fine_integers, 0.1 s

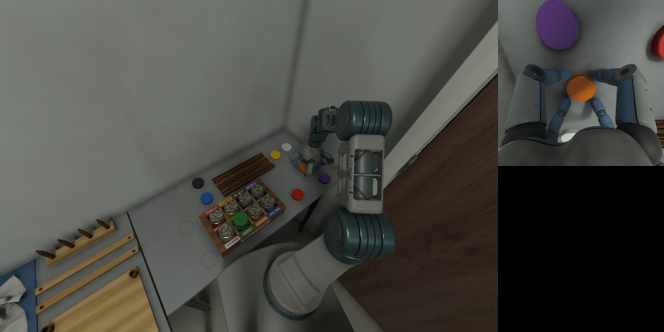R 498 -314 22, 0 0 -100, 45 89 0, 65, tips 0 -42 157, 42 0 157, 0 42 157, -42 0 157. Base. Camera 13 139 757, 61 -20 -77, -31 -95 0
49830,-31411,2228,7206,30574,17,6491,0,-4182,15732,4187,0,15702,0,4209,15714,-4183,0,15721,0,0,0

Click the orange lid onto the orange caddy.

49837,-31419,1618,7196,30524,10,5735,0,-3761,15733,3829,0,15702,0,3851,15715,-3826,0,15722,10,1,3
